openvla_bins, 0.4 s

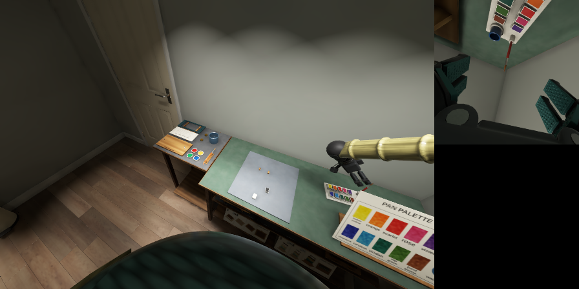R 733 155 753, 75 57 35, 19 -68 71, 112. Camera 826, 0 -72 -69

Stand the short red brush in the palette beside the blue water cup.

done
